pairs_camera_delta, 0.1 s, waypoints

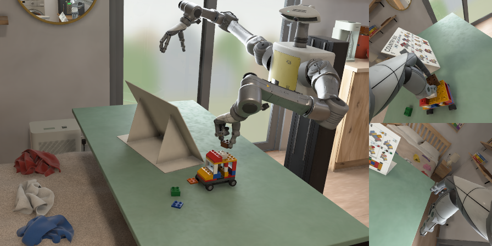R -57 -395 2284, -6 94 34, -92 8 -38, 104, tips 9 -10 133, 25 112 135, 6 113 135, -11 113 131. L 156 73 1556, -2 92 40, 61 33 -72, 12, tips 16 -33 133, 16 -74 135, 7 -48 67, -11 -46 60. Base. Camera 749, 6 -94 -34

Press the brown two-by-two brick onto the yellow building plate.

R: position x=+0 y=+0 z=+0 rotation rx=+0.1 ry=-0.1 rz=+0.0 thumb thumb_x=+0 thumb_y=+0 thumb_z=+0 index index_x=+0 index_y=+0 index_z=+0 middle middle_x=+0 middle_y=+0 middle_z=+0 ring ring_x=+0 ring_y=+0 ring_z=+0 | L: position x=+2 y=+3 z=+2 rotation rx=+0.9 ry=+7.8 rz=+1.4 grip=-12 thumb thumb_x=+14 thumb_y=-30 thumb_z=-12 index index_x=+5 index_y=+30 index_z=-11 middle middle_x=+0 middle_y=+0 middle_z=+0 ring ring_x=+0 ring_y=+1 ring_z=+1 | base forward=+0 left=+0 turn_left=+0.0
